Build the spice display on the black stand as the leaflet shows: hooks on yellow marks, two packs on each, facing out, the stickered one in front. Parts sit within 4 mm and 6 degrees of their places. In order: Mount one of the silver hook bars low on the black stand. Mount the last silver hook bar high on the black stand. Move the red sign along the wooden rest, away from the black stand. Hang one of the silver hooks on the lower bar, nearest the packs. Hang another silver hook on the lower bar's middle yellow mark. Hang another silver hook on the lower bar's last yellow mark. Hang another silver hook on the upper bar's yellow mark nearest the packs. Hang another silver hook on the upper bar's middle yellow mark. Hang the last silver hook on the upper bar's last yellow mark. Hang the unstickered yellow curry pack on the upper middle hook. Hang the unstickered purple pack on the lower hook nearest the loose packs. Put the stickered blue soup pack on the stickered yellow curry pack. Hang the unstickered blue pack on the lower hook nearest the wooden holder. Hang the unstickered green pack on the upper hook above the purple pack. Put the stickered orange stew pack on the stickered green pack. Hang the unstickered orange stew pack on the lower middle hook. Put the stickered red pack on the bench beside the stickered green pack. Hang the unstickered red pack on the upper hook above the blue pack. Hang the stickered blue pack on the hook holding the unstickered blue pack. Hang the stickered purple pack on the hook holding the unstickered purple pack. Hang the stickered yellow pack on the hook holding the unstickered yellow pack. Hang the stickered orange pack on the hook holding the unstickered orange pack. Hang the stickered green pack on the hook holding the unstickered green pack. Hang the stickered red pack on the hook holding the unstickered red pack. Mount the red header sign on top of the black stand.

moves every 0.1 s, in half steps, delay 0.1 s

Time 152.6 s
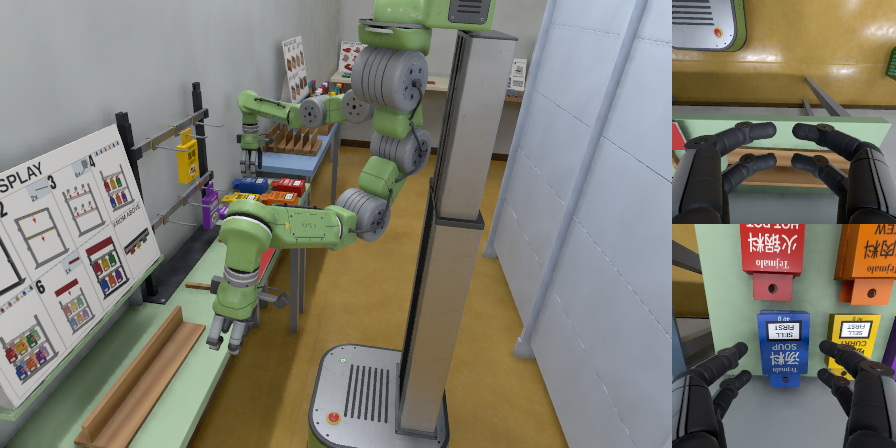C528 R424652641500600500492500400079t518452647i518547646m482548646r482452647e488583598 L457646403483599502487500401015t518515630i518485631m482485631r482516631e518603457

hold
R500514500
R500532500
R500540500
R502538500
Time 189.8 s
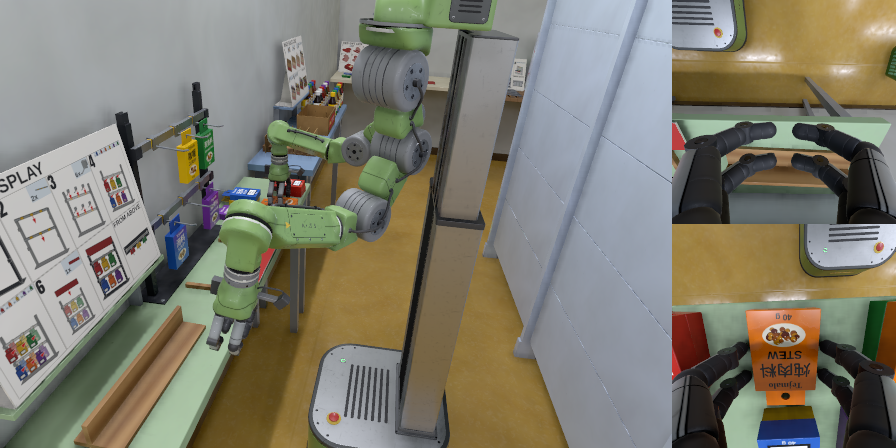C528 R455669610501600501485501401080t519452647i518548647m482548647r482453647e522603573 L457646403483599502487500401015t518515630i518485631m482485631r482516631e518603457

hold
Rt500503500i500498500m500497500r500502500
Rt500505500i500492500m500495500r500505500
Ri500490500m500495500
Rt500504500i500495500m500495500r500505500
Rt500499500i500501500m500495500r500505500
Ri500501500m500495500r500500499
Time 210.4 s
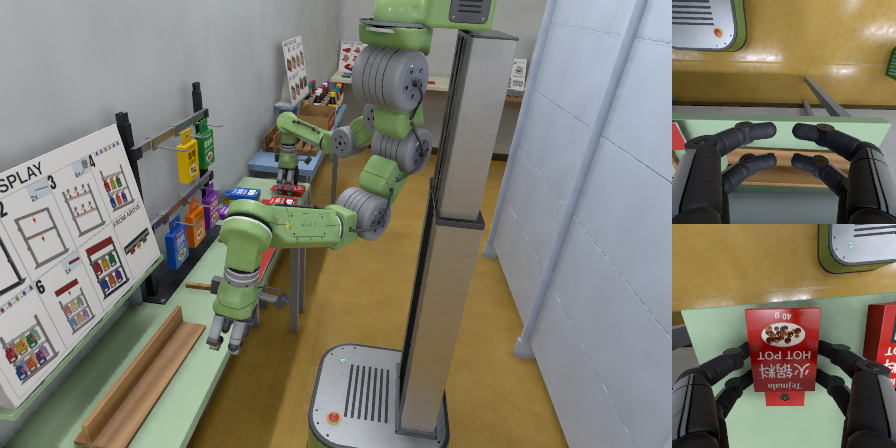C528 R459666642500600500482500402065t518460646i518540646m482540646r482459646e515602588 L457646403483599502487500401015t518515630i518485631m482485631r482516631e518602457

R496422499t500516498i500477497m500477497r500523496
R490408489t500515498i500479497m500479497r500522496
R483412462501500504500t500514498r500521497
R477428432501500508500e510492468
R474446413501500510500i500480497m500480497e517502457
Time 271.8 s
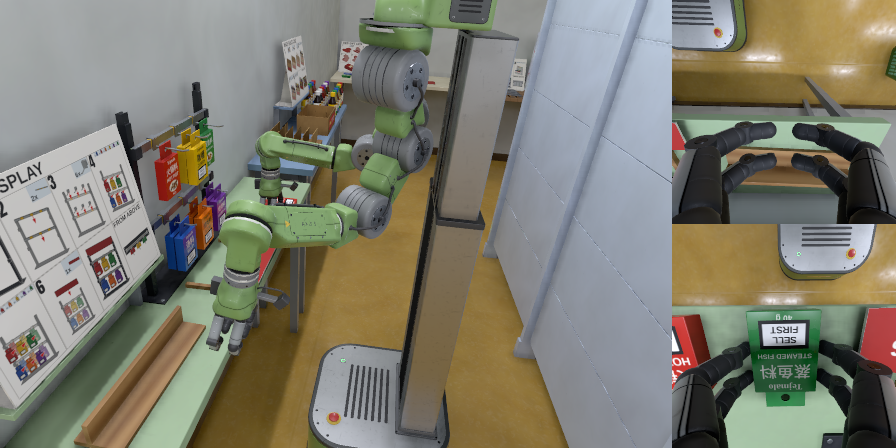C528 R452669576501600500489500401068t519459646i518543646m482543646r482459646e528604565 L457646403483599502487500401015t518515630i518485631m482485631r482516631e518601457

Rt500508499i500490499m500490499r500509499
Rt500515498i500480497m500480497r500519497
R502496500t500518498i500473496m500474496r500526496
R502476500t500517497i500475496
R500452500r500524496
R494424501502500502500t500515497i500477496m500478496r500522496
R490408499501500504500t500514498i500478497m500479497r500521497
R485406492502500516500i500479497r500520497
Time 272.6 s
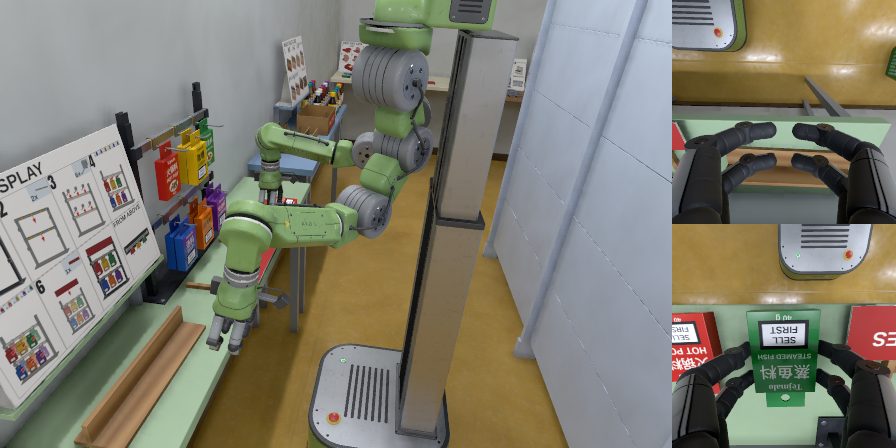C528 R451654576498600501489500401065t519460646i518541646m482541646r482460646e527600565 L457646403483599502487500401015t518515630i518485631m482485631r482516631e518601457

R480418485503500526500i500480497m500480497
R479434479504500534500t500513498
R481446478503500538500
R481452478503500540500
R481454478505500538500
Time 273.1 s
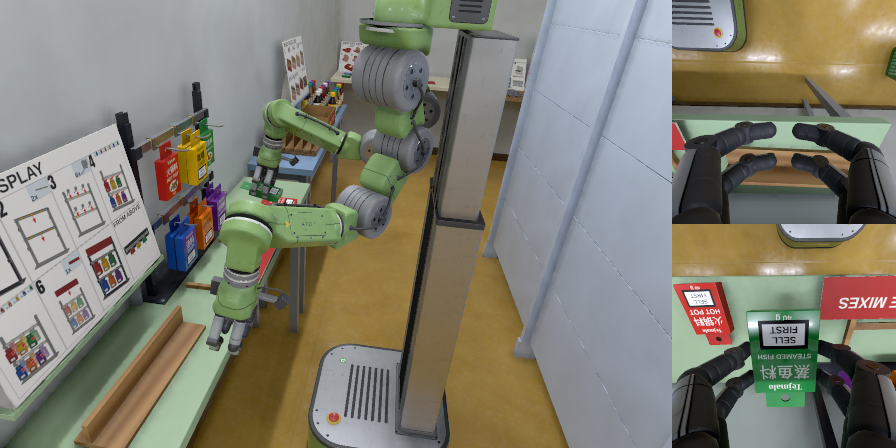C528 R445638571472596504488500401065t519460646i518541646m482541646r482460646e537600564 L457646403483599502487500401015t518515630i518485631m482485631r482516631e518601457

R481454476505500538500
R483454476505500540500
R485454476503500540500
R488454473503500540500
R492454473505500540500
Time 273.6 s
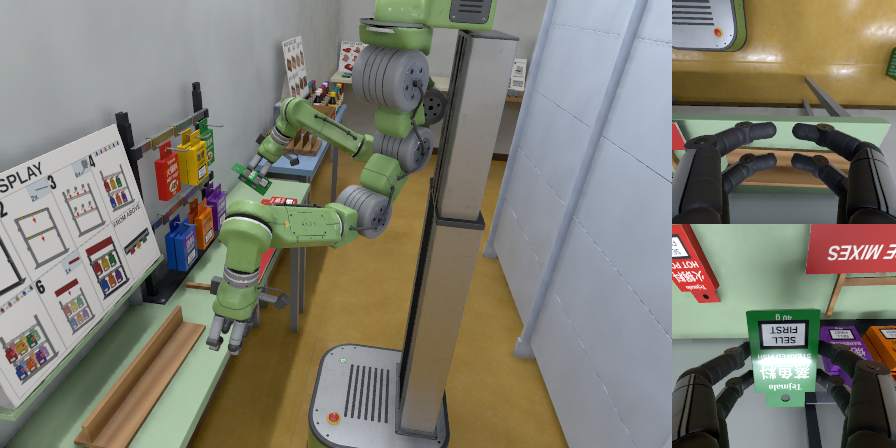C528 R438624564438578508488501401065t519460646i518541646m482541646r482460646e549603565 L457646403483599502487500401015t518515630i518485631m482485631r482516631e518601457

R494456473505500540500
R498458470505500540500
R502456467503500540500
R508456467503500540500
R510456466505500540500
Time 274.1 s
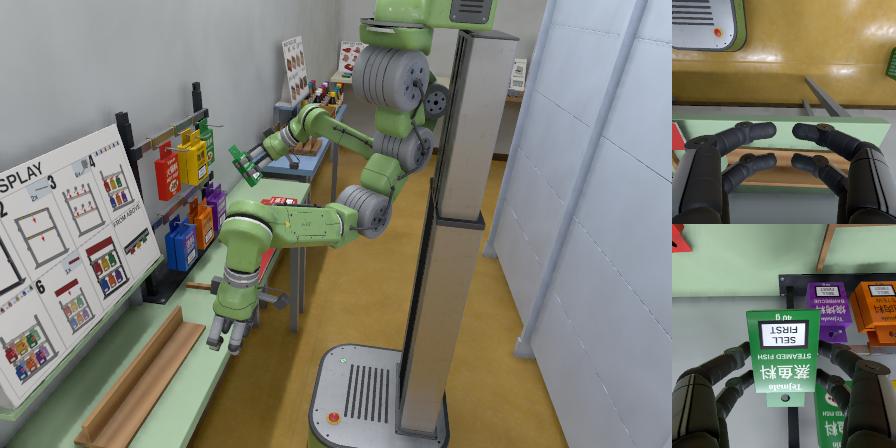C528 R437613557416554511487501401065t519460646i518541646m482541646r482460646e561604571 L457646403483599502487500401015t518515630i518485631m482485631r482516631e518601457

R509458464505500540500
R509458464505500540500
R509458464503500540500
R507456463503500540500
R492460457505500538500
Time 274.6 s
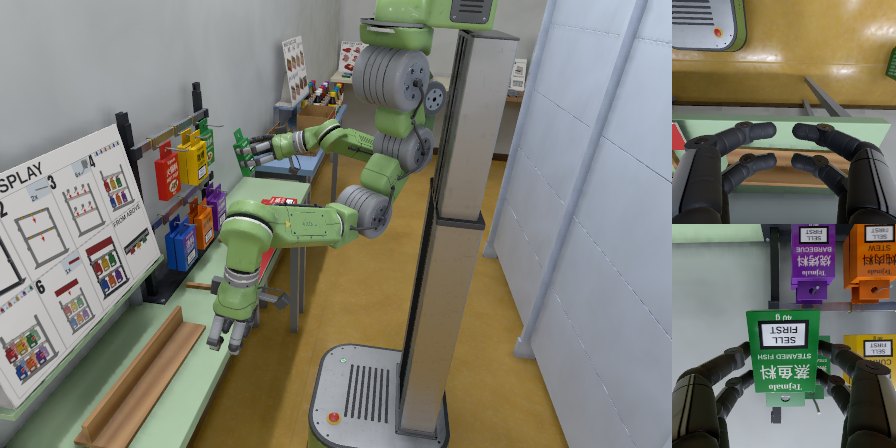C528 R439599546402517513487500401065t519460646i518541646m482541646r482460646e563606580 L457646403483599502487500401015t518515630i518485631m482485631r482516631e518601457

R476466453504500534500
R466476458503500522500
R468488468501500510500
R480498485
hold
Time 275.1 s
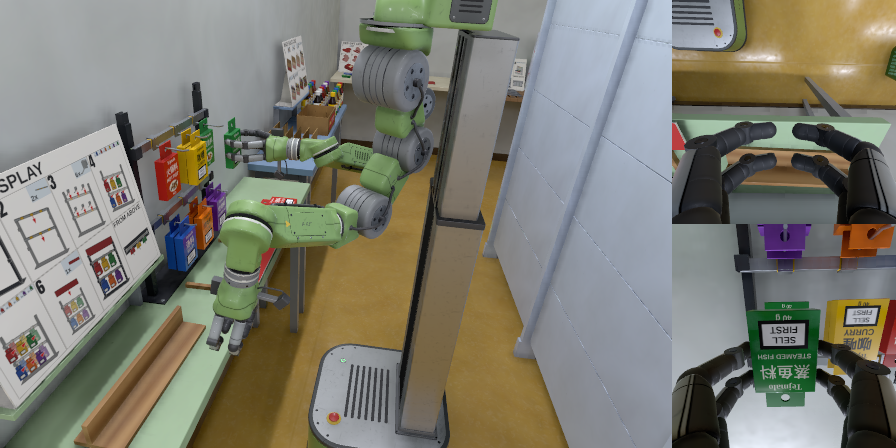C528 R432594537401500513487500401065t519460646i518541646m482541646r482460646e553610575 L457646403483599502487500401015t518515630i518485631m482485631r482516631e518601457

R503498504
hold
hold
hold
R490502503
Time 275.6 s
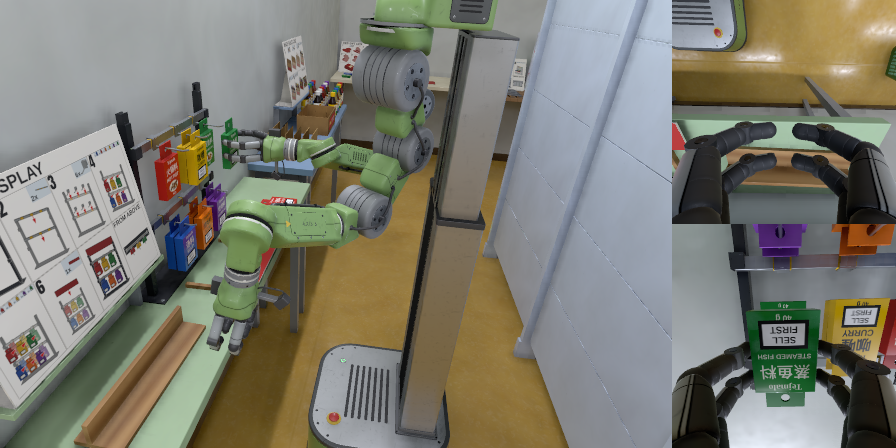C528 R432594537401500513487500401065t519460646i518541646m482541646r482460646e553610575 L457646403483599502487500401015t518515630i518485631m482485631r482516631e518601457

R481504507498498498500
R471506506
R467506506500500500500
R465502507
R469500506
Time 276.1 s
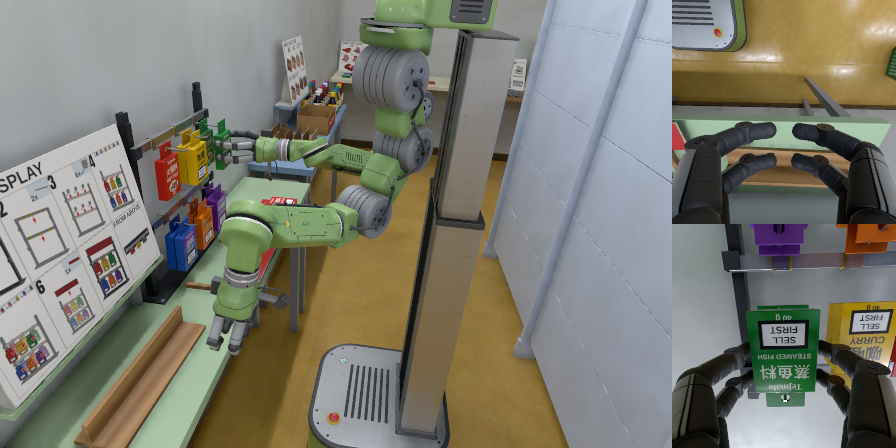C528 R424595538401501513487500401065t519460646i518541646m482541646r482460646e549611571 L457646403483599502487500401015t518515630i518485631m482485631r482516631e518601457

R476500503
R488500502
R496502503
R502504502
R502504502
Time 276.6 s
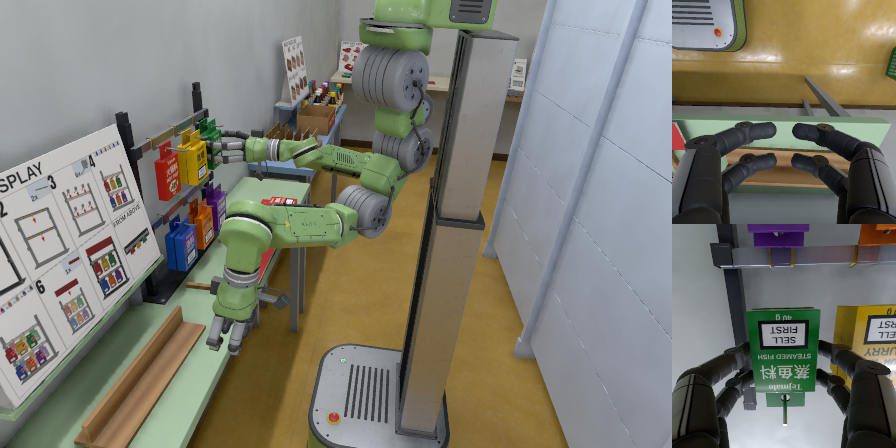C528 R420596539401501513487500401065t519460646i518541646m482541646r482460646e547611569 L457646403483599502487500401015t518515630i518485631m482485631r482516631e518601457

hold
R502500502
hold
Rt500510499i500485499m500485499r500515498
Rt500503500i500495500m500495500r500505500
Rt500499500i500501500m500501500r500499500
Rt500499500i500501500m500501500r500499500
Rt500499500i500501500m500501500r500499500
Rt500498500i500501500m500501500r500498500
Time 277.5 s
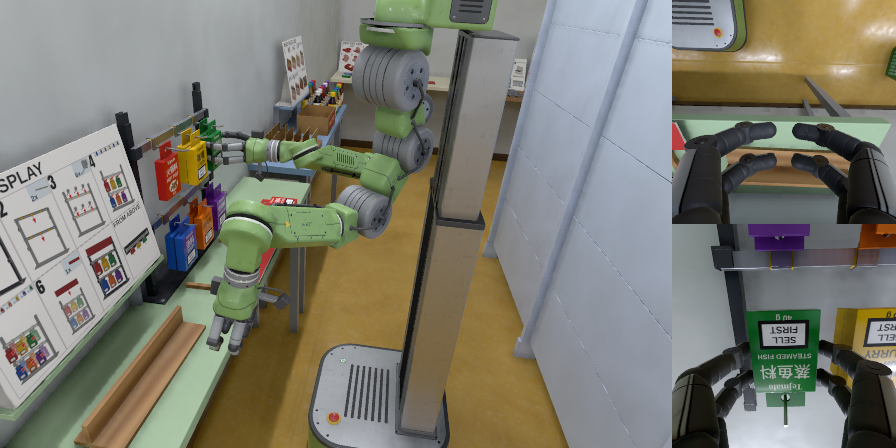C528 R420596539401501513487500401071t519458647i518544646m482544646r482457647e547611569 L457646403483599502487500401015t518515630i518485631m482485631r482516631e518601457

Rt500494500i500505500m500505500r500494500
Rt500493500i500506500m500506500r500493500
Rt500496500i500504500m500504500r500495500
Ri500501500m500501500r500498500
R506498501
R526498499
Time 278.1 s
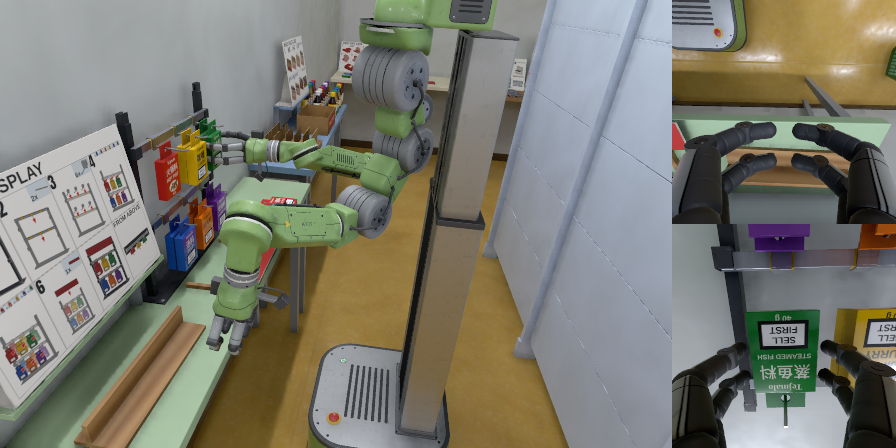C528 R420596539401501513487500401081t519451647i518549646m482549647r482451647e547611569 L457646403483599502487500401015t518515630i518485631m482485631r482516631e518601457

R550500499
R574504512500502498500
R583510529497504494500
R562526542494510483500
R531544550490514473500
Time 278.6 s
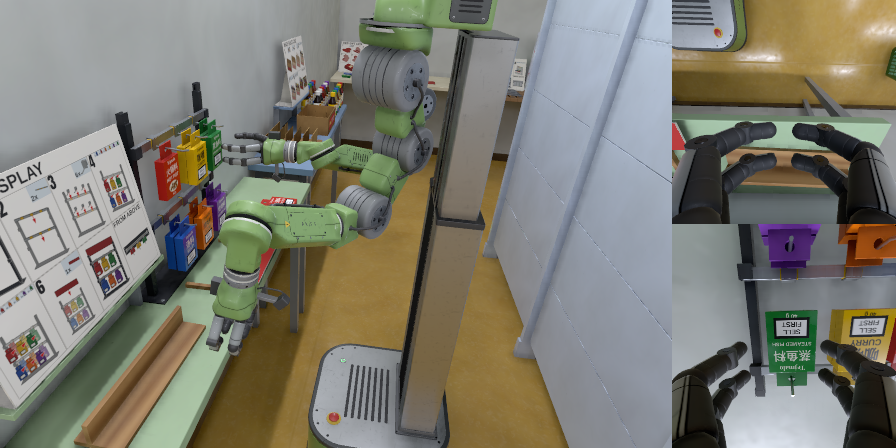C528 R436598542401505514486499401081t519452647i518549646m482549647r482451647e559608579 L457646403483599502487500401015t518515630i518485631m482485631r482516631e518601457

R507554552490518469500
R499556551490520467500
R498556549489520465500
R500554548488518467500
R500554548488518467500
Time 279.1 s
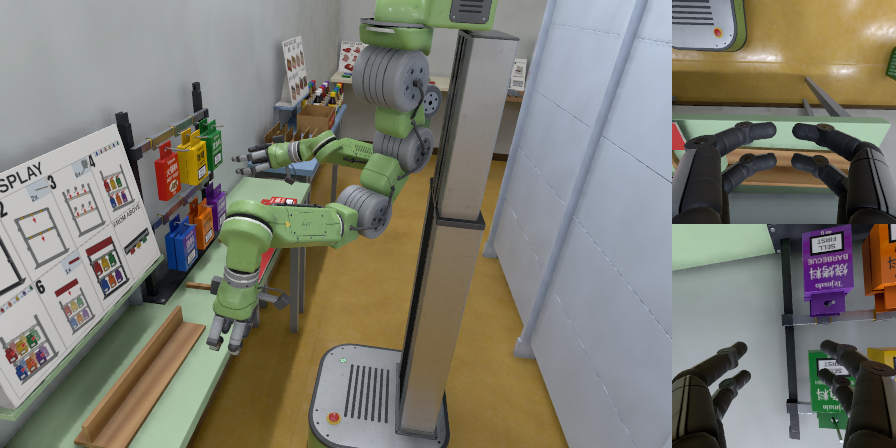C528 R437613556410535528469496405081t519452647i518549646m482549647r482451647e559607575 L457646403483599502487500401015t518515630i518485631m482485631r482516631e518601457

R499554551489518465500
R499552551489516465500
R501552550489514465500t500501500i500498500m500499500r500501500
R505548552489508463500i500499500
R507542552489504463500
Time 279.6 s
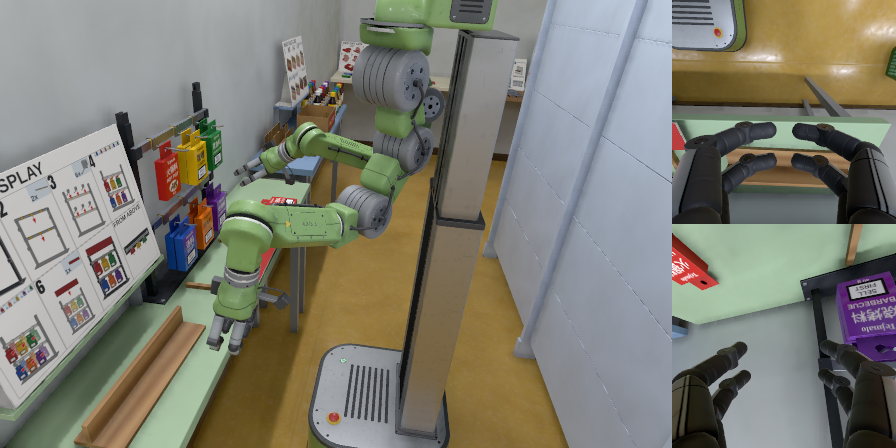C528 R438629569430563534455499410080t519452647i518548646m482548647r482452647e553607567 L457646403483599502487500401015t518515630i518485631m482485631r482516631e518601457

R511538553487500461500
R515532551489494463500
R516526548489490465500
R518524548489486465500
R518520546489484465500
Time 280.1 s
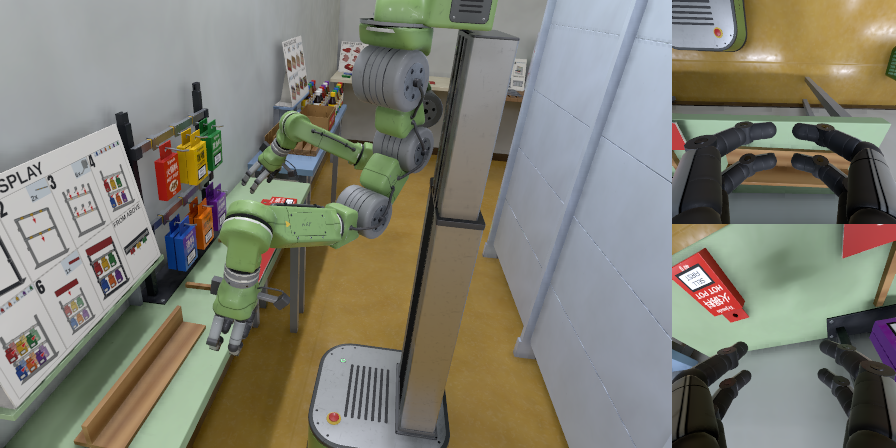C528 R441639582454586524460504408080t519452647i518548646m482548647r482452647e543606563 L457646403483599502487500401015t518515630i518485631m482485631r482516631e518601457

R520518544488482467500
R518516544488482467500
R518516546490482467500
R520516544490482467500
R522520545490482467500
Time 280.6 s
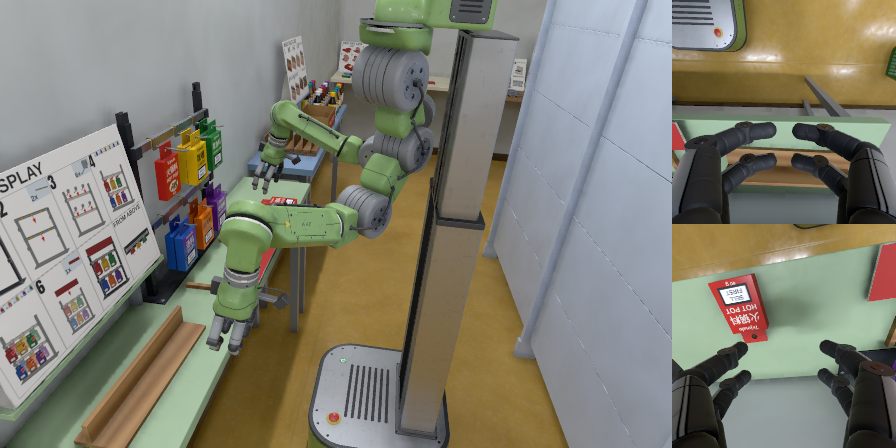C528 R447644594479597508478503403080t519452647i518548646m482548647r482452647e529603567 L457646403483599502487500401015t518515630i518485631m482485631r482516631e518601457

R527524553490484469500
R532528558493488475500
R531526552496492484500
R525520539
R517510520
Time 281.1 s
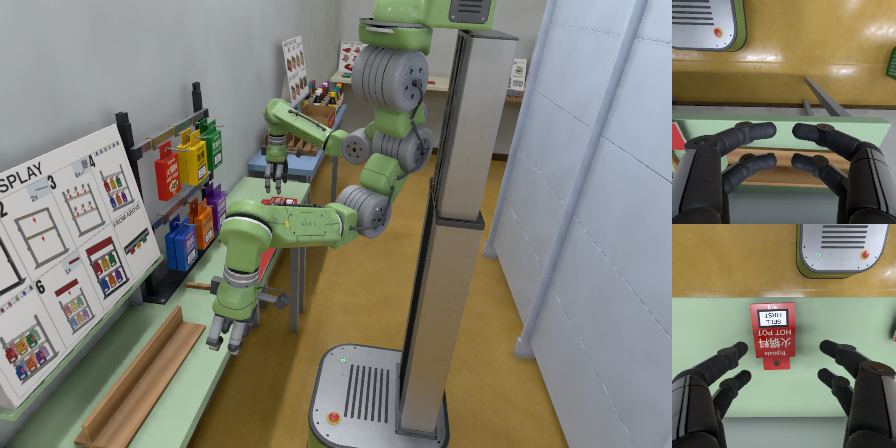C528 R454651607500600499490499401080t519452647i518548646m482548647r482452647e522601573 L457646403483599502487500401015t518515630i518485631m482485631r482516631e518601457

hold
R502500500
hold
R500502500
R500522500
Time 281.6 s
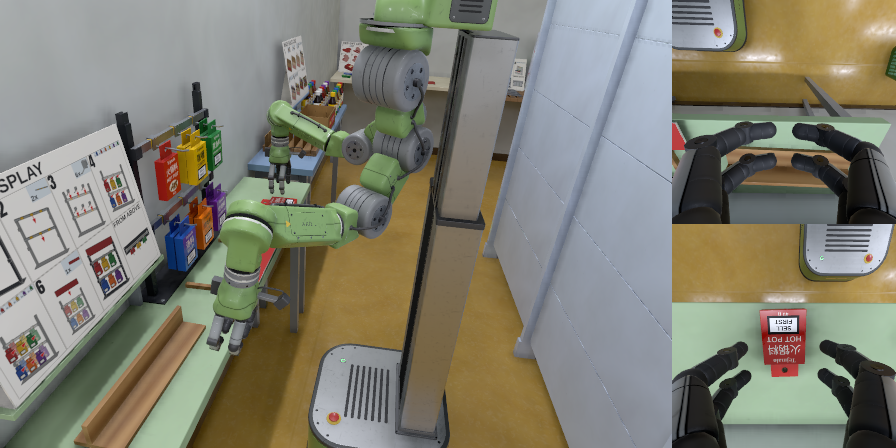C528 R455652608500600500490500401080t519452647i518548646m482548647r482452647e522602573 L457646403483599502487500401015t518515630i518485631m482485631r482516631e518601457

R498546502
R496562503
R496562501
R498552500
R500536500
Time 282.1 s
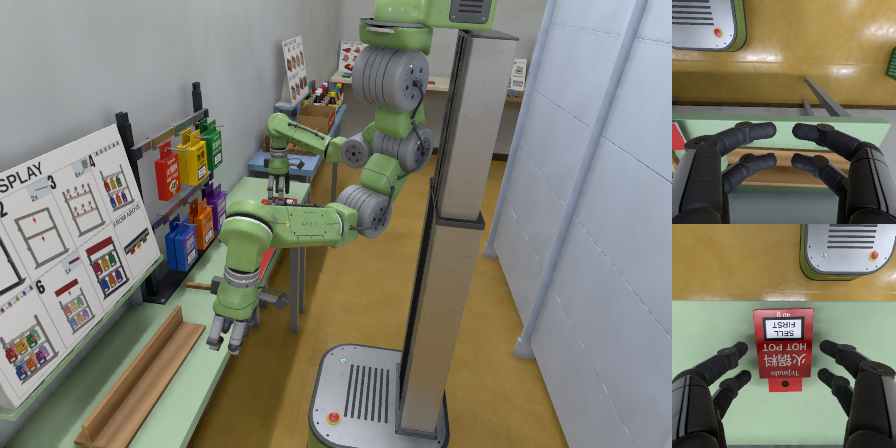C528 R454665609501600500490500401080t519452647i518548646m482548647r482452647e522605573 L457646403483599502487500401015t518515630i518485631m482485631r482516631e518601457

R502518500
hold
hold
Rt500502500i500497500m500497500r500503500
Rt500507500i500495500m500495500r500505500
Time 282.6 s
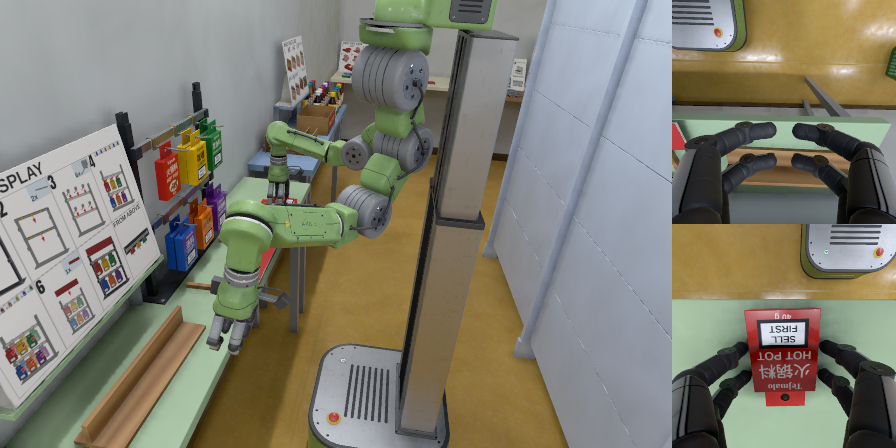C528 R454669609500600500490500401079t519452647i518548646m482548647r482452647e522606573 L457646403483599502487500401015t518515630i518485631m482485631r482516631e518601457

Rt500509500i500495500m500495500r500505500
Rt500503500i500495500m500495500r500505500
Rt500499500i500499500m500495500r500505500
Rt499500500m500499500r500501500
Rt500508499i500491499m500492499r500509499
Rt500514499i500481498m500481498r500519498
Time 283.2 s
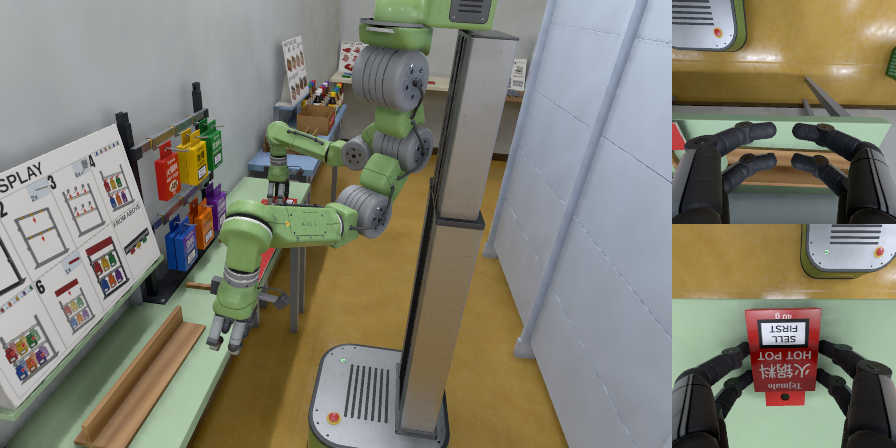C528 R454669609500600500490500401069t518458647i518543646m482543647r482458647e522606573 L457646403483599502487500401015t518515630i518485631m482485631r482516631e518601457

R502494500t500518497i500474496m500474495r500526495
R502474500
R500450500m500476496
R494424499i500477496m500478496r500522496
R491408491500500502500t500514498i500478497m500479497r500521497
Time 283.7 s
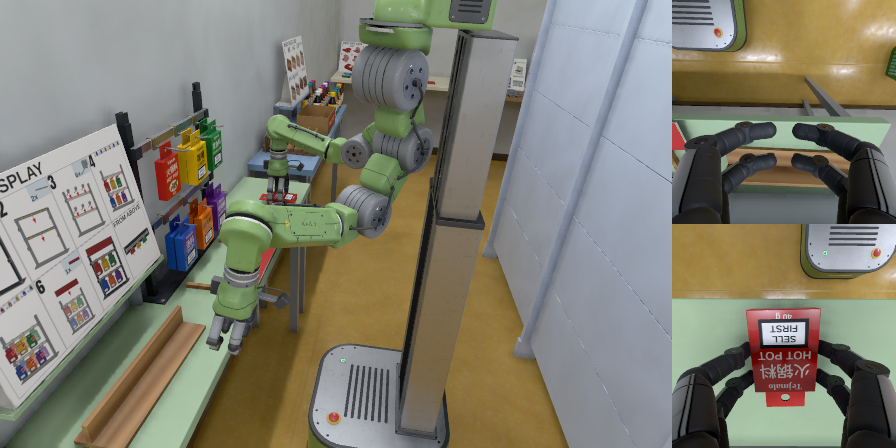C528 R454660608500600500490500401065t518460646i518541646m482541646r482460646e522604573 L457646403483599502487500401015t518515630i518485631m482485631r482516631e518601457

R485410464501500506500i500479497r500520497
R483424434500500512500i500480497m500480497
R483438414500500516500t500513498
R483450403500500518500r500519497
R483456399501500520500
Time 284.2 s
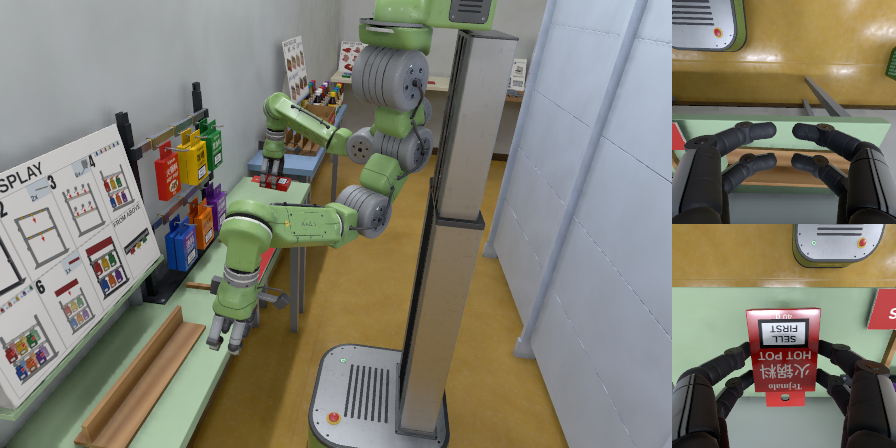C528 R449640591488599502489501401065t518460646i518541646m482541646r482460646e527599568 L457646403483599502487500401015t518515630i518485631m482485631r482516631e518601457

R483456399501500522500
R483454399501500524500
R485456399501500526500
R487456399502500532500
R489454401503500536500
